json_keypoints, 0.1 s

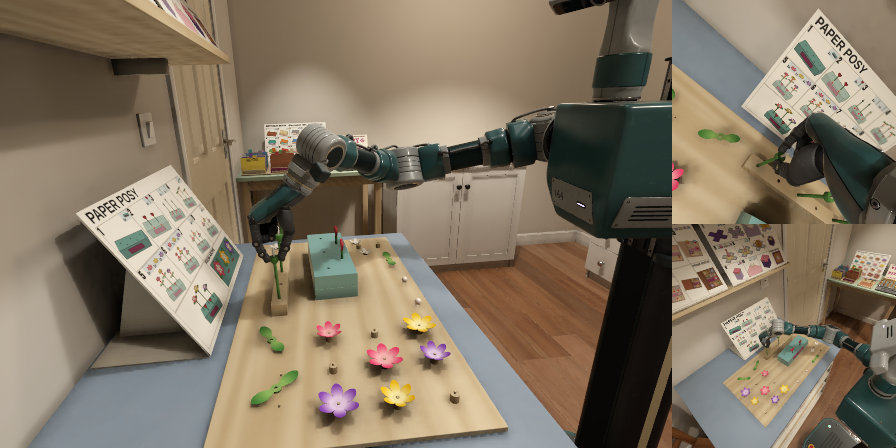R 660 61 128, 0 0 -100, 97 26 0, 3, tips 15 33 124, 16 59 125, 6 44 68, -10 40 60, -21 40 54. Base. Camera 490 691 404, 7 -94 -32, -100 -7 -3
{"arm": {"points": [660.9, 61.4, 247.9, 649.2, 58.4, 128.0, 671.7, 64.4, 127.9], "thumb": [15.3, 33.5, 124.0], "index": [15.7, 59.3, 125.3], "middle": [6.3, 44.1, 67.9], "ring": [-9.8, 40.2, 59.9], "little": [-21.2, 39.9, 54.0]}, "base": [0.0, 0.0, 0.000]}

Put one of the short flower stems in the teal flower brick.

{"arm": {"points": [661.0, 60.8, 260.5, 650.9, 58.3, 140.6, 670.3, 63.4, 140.5], "thumb": [16.1, 43.8, 120.6], "index": [17.7, 49.0, 122.2], "middle": [6.3, 44.1, 65.4], "ring": [-9.8, 40.8, 58.1], "little": [-21.0, 40.4, 53.0]}}
